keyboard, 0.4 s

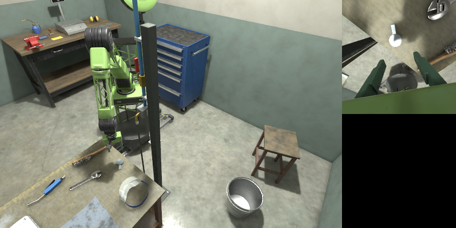R -359 1022 794, 0 100 1, -96 0 -27, 72. Base. Camera 1744, 1 66 75, 100 -1 0

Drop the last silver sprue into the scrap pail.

> d7 f20 s3
